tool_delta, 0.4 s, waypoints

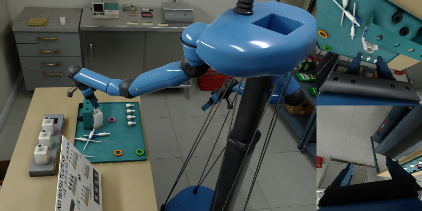R 373 1031 1481, -39 85 35, -67 0 -74, 94. L -279 987 1376, 39 91 13, -33 0 94, 45. Base. Camera 1160, 4 58 81, 100 -7 0

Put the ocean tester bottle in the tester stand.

R500500500 L511499543500500499500 B500500500
